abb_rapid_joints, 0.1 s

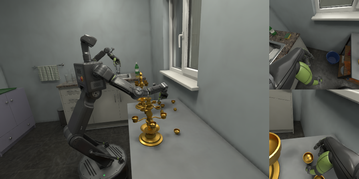R joints 43 30 -18 52 66 -65 -23, 609 -301 55, -11 33 -94, 95 31 -1, 41, tips 15 8 124, 15 85 125, 6 43 74, -10 40 66, -22 39 60. L joints 91 62 -57 104 88 -91 57, 476 259 414, -12 -36 -92, -98 -11 17, 41, tips 15 -8 124, 15 -85 126, 6 -44 74, -10 -40 66, -21 -39 59. Torso joints 456. Base. Camera -382 -1174 572, 58 76 -28, 78 -62 -8
T_ROB_R: MoveAbsJ [42.7,29.8,-17.8,52.4,66.3,-65.4,-23.2], vmax, fine, tool0;
T_ROB_R: g_MoveTo 40.9;
T_ROB_R: Set_thumb [15.4,8.2,124.4];
T_ROB_R: Set_index [15.2,84.8,125.5];
T_ROB_R: Set_middle [6.5,43.3,74.2];
T_ROB_R: Set_ring [-9.9,40.3,65.7];
T_ROB_R: Set_little [-21.7,38.6,59.8];
T_ROB_L: MoveAbsJ [90.5,62.0,-56.5,104.2,88.4,-91.3,56.6], vmax, fine, tool0;
T_ROB_L: g_MoveTo 41.1;
T_ROB_L: Set_thumb [14.8,-8.4,124.3];
T_ROB_L: Set_index [14.6,-85.4,125.7];
T_ROB_L: Set_middle [6.4,-43.6,73.8];
T_ROB_L: Set_ring [-10.1,-39.9,66.4];
T_ROB_L: Set_little [-21.5,-39.4,59.4];
Set_torso [455.8];
Set_base [0.0,0.0,0.0];

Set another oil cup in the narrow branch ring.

T_ROB_R: MoveAbsJ [41.1,28.8,-17.9,52.4,65.8,-63.4,-23.8], vmax, fine, tool0;
T_ROB_R: g_MoveTo 34.7;
T_ROB_R: Set_thumb [15.4,11.8,124.4];
T_ROB_R: Set_index [15.2,80.2,125.5];
T_ROB_R: Set_middle [6.1,43.8,73.6];
T_ROB_R: Set_ring [-9.9,40.3,65.2];
T_ROB_R: Set_little [-21.5,38.6,59.8];
T_ROB_L: g_MoveTo 41.3;
T_ROB_L: Set_thumb [14.8,-8.1,124.3];
T_ROB_L: Set_index [14.7,-86.1,125.7];
T_ROB_L: Set_middle [6.4,-43.6,73.9];
T_ROB_L: Set_little [-21.4,-39.5,59.4];
Set_base [-0.2,-0.1,0.0];
